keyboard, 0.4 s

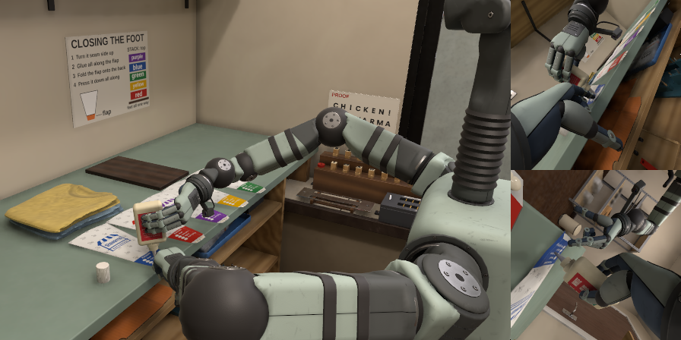R -195 451 867, -92 30 -26, 27 -2 -96, 23, tips 12 18 105, 18 54 106, 3 53 106, -12 53 103. L -146 542 807, -28 87 42, 46 50 -73, 59, tips 12 10 103, 13 -86 105, 5 -37 63, -9 -34 55. Base. Camera 1331, 2 35 94, 100 -4 0

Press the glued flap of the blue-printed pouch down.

R> x15 ring 1 -1 -1 L> d2 f9 w3 index 0 -3 -1
